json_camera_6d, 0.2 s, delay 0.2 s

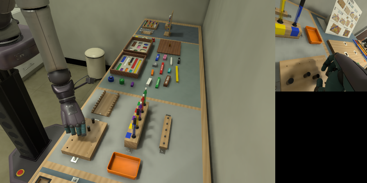R -228 160 717, -5 76 64, 49 58 -65, 11, tips 17 28 107, 17 66 108, 6 44 74, -10 40 66, -21 39 60. Base. Camera 649, 5 -76 -64
{"arm": {"position": [-0.228, 0.160, 0.717], "rotation": [0.868, -0.282, 0.409, 0.494, 0.580, -0.648], "gripper": 0.011, "thumb": [0.017, 0.028, 0.107], "index": [0.017, 0.066, 0.108], "middle": [0.006, 0.044, 0.074], "ring": [-0.010, 0.040, 0.066], "little": [-0.021, 0.039, 0.060]}, "base": [0.000, 0.000, 0.000]}

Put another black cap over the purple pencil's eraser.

{"arm": {"position": [-0.227, 0.176, 0.732], "rotation": [0.868, -0.282, 0.409, 0.494, 0.579, -0.649], "gripper": 0.012, "thumb": [0.018, 0.028, 0.106], "index": [0.017, 0.066, 0.107], "middle": [0.006, 0.044, 0.074], "ring": [-0.010, 0.040, 0.066], "little": [-0.021, 0.039, 0.060]}, "base": [0.000, 0.000, 0.000]}
